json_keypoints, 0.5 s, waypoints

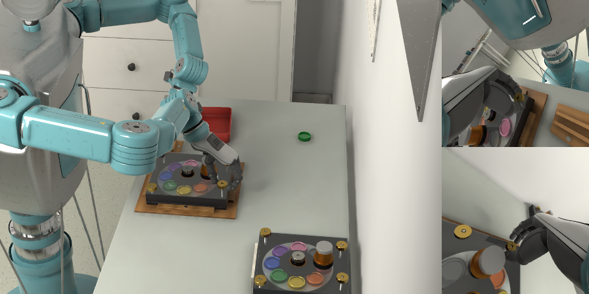R 521 -48 62, 0 1 -100, 93 -36 0, 27, tips 15 26 124, 24 68 125, 7 68 125. L 351 79 60, 1 1 -100, 54 84 2, 16, tips 15 -31 124, 24 -63 125, 6 -62 124. Base. Camera 690 -1465 1150, -10 82 -57, 99 12 -1
{"right": {"points": [520.4, -48.7, 182.0, 498.8, -39.4, 62.0, 542.7, -56.5, 62.1], "thumb": [15.1, 25.8, 124.2], "index": [23.7, 68.2, 124.8], "middle": [6.6, 67.8, 124.8]}, "left": {"points": [349.9, 77.9, 179.6, 360.8, 94.5, 59.9, 341.3, 64.2, 59.4], "thumb": [14.8, -31.3, 123.7], "index": [23.7, -62.9, 124.8], "middle": [5.8, -61.8, 124.2]}, "base": [0.0, 0.0, 0.000]}

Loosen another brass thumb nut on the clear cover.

{"right": {"points": [519.8, -47.9, 181.2, 511.4, -26.2, 61.2, 528.4, -70.3, 61.3], "thumb": [14.9, 25.6, 124.2], "middle": [6.6, 67.5, 124.8]}, "left": {"points": [349.2, 77.3, 179.5, 347.2, 88.7, 59.6, 352.6, 68.1, 59.5], "thumb": [16.9, -44.4, 120.1], "index": [22.8, -58.8, 123.6], "middle": [5.6, -57.2, 122.8]}, "base": [-0.1, -0.1, 0.000]}
